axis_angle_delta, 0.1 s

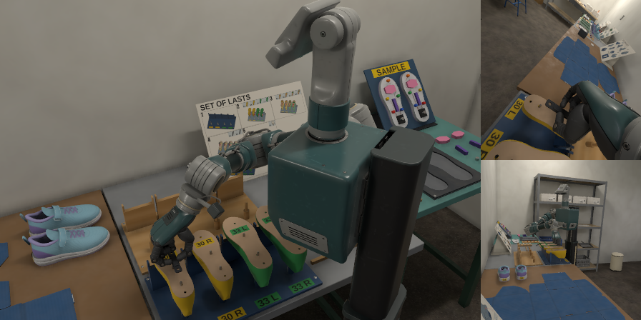R 316 192 143, -7 3 -100, 48 88 -1, 4, tips 18 33 106, 18 60 108, 6 45 62, -10 43 56, -22 42 51. Base. Camera -247 684 880, 50 -68 -53, -81 -58 -3

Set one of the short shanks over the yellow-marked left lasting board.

position: -1.0 0.7 -1.6; rotation: 0.33 0.26 0.91 0.9; gripper: 0.0; thumb: 0.1 0.7 -0.3; index: 0.1 -0.6 -0.3; ring: 0.0 0.0 0.0; little: 0.0 0.0 0.0
base: 0.0 0.0 0.0
